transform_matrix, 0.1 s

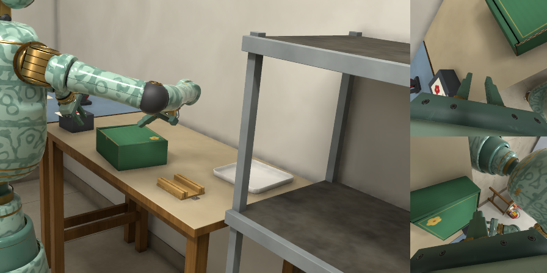R 448 -206 980, -40 65 -65, -88 -7 47, 0. L 428 150 911, 60 14 -79, -65 -49 -58, 30. Base. Camera -592 -1501 1472, 69 65 -30, 70 -71 8
right matrix: -0.260 -0.879 -0.399 0.448 -0.755 -0.073 0.651 -0.206 -0.602 0.471 -0.645 0.980; gripper: 0.000
left matrix: 0.463 -0.652 0.601 0.428 -0.863 -0.487 0.137 0.150 0.203 -0.582 -0.787 0.911; gripper: 0.030
base: 0.000 0.000 0.000

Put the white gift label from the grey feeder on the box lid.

right matrix: -0.202 -0.922 -0.331 0.463 -0.886 0.028 0.462 -0.210 -0.417 0.386 -0.823 0.982
left matrix: 0.503 -0.428 0.751 0.418 -0.809 -0.539 0.235 0.194 0.304 -0.726 -0.617 0.903
